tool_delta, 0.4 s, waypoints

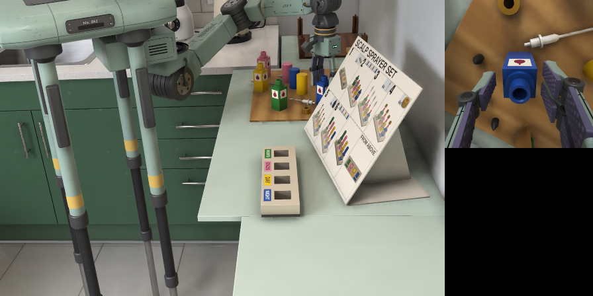R 276 600 1638, 0 100 0, -52 0 85, 54. Base. Camera 1585, -3 44 90, 100 7 0

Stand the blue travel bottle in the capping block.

R501500524500500500500 B500500500
